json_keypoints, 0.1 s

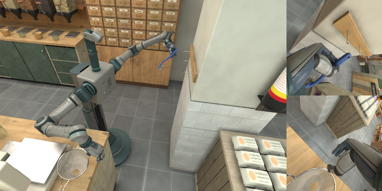R 363 -494 1021, -25 -22 -94, 87 38 -32, 40, tips 15 20 122, 21 75 123, 4 75 123, -13 75 119, -28 77 107. L 522 421 1263, 20 -98 -9, -77 -21 60, 12, tips 15 -33 123, 21 -59 122, 3 -60 123, -13 -57 120, -28 -56 107. Camera 784 -766 1897, -29 67 -68, 91 42 2
{"right": {"points": [393.0, -467.3, 1134.2, 337.2, -505.2, 1030.6, 389.1, -482.4, 1011.6], "thumb": [15.2, 20.1, 122.1], "index": [20.9, 75.1, 123.2], "middle": [4.4, 74.8, 123.1], "ring": [-12.7, 75.0, 119.0], "little": [-27.6, 77.1, 107.3]}, "left": {"points": [498.2, 537.7, 1274.0, 509.4, 417.1, 1272.6, 534.2, 423.9, 1253.5], "thumb": [14.7, -32.7, 122.8], "index": [21.0, -59.4, 122.1], "middle": [3.3, -60.2, 122.9], "ring": [-12.9, -57.3, 119.5], "little": [-27.9, -56.4, 107.4]}}

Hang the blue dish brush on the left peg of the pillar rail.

{"right": {"points": [390.5, -497.5, 1133.0, 330.0, -522.4, 1028.0, 385.0, -507.4, 1009.9], "thumb": [15.3, 20.4, 122.1], "index": [21.0, 75.3, 123.4], "little": [-27.6, 77.3, 107.1]}, "left": {"points": [497.9, 537.8, 1273.8, 513.8, 418.5, 1268.9, 529.3, 422.7, 1256.9], "thumb": [15.2, -44.1, 119.3], "index": [21.2, -55.1, 120.5], "middle": [4.1, -58.2, 121.9], "ring": [-12.4, -53.9, 118.3], "little": [-27.9, -56.4, 107.8]}}
